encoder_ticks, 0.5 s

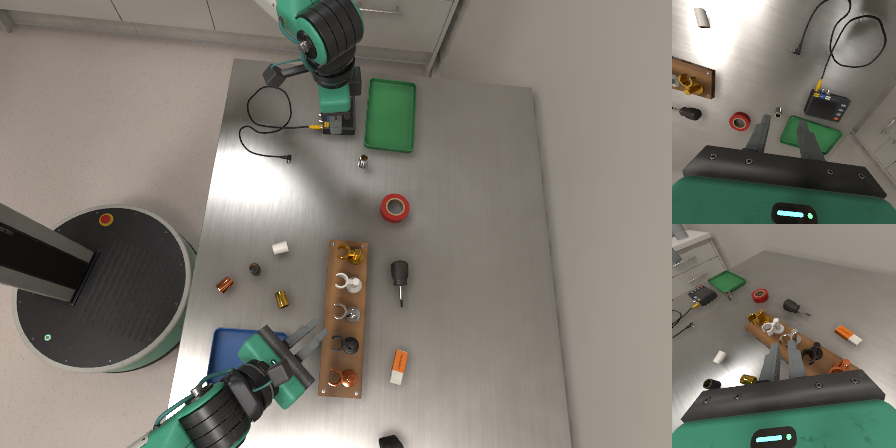R joints 68 32 -81 84 -95 27 -16, 740 -16 119, 45 73 -52, 85 -52 1, 12. L joints 79 50 -74 88 -102 95 -125, 669 356 183, 9 4 -100, -33 94 1, 40. Torso joints 683. Camera 746 -71 820, -3 33 -94, 96 26 6
2823,2409,1130,3001,965,2358,1865,12,2947,2620,1211,3044,885,3125,621,40,683

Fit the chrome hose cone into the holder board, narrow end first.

2834,2591,1147,3179,1011,2382,1860,12,2907,2568,1184,2975,769,3060,842,40,683
